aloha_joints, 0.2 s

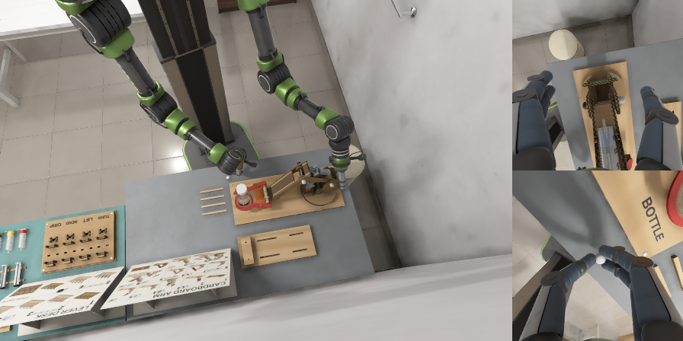R joints -28 3 78 38 -94 72, 382 12 840, 0 0 -100, 70 -71 0, 5, tips 0 -10 145, 12 10 147, -12 12 146. L joints 13 16 90 15 -70 130, 633 357 1017, 9 29 -95, 86 -50 -7, 126, tips 0 74 146, 12 -71 147, -12 -71 147. Torso joints 780. Base. Camera 879 -124 2096, -34 15 -93, 43 90 -1
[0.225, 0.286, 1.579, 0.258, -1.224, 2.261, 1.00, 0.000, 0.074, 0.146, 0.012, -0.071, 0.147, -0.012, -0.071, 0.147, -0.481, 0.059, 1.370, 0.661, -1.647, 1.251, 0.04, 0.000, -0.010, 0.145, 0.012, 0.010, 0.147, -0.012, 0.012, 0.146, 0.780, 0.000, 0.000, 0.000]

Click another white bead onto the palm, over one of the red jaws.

[0.226, 0.289, 1.578, 0.262, -1.229, 2.286, 1.00, 0.000, 0.071, 0.145, 0.012, -0.068, 0.146, -0.012, -0.068, 0.147, -0.484, 0.062, 1.376, 0.658, -1.649, 1.233, 0.00, 0.000, -0.002, 0.141, 0.012, 0.002, 0.144, -0.012, 0.007, 0.144, 0.780, 0.000, 0.000, 0.000]
